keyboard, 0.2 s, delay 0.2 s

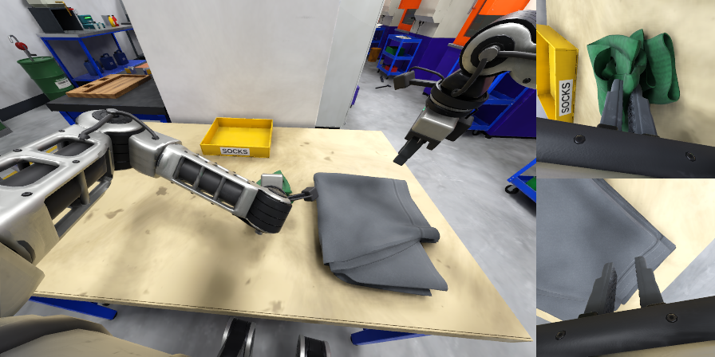R 304 245 322, 2 98 18, 66 -15 74, 23. L 12 383 332, 5 65 76, -4 76 -65, 8. Base. Head 11 45. Camera 427, 0 70 71, 100 0 0

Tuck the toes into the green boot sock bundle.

L> f2 s3 x4
